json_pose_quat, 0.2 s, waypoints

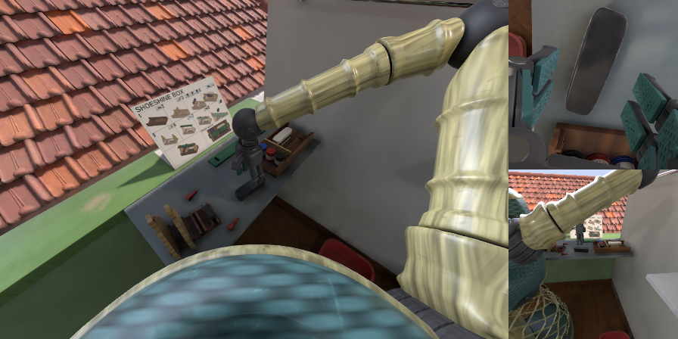R 534 -4 105, 0 0 -100, 77 64 0, 72. Base. Camera 128 -4 609, 65 -3 -76, -5 -100 0
{"arm": {"position": [0.534, -0.004, 0.105], "rotation": [0.003, 0.423, 0.906, 0.000], "gripper": 0.072}, "base": [0.000, 0.000, 0.000]}

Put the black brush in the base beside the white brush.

{"arm": {"position": [0.535, -0.006, 0.099], "rotation": [0.002, 0.427, 0.904, 0.000]}}
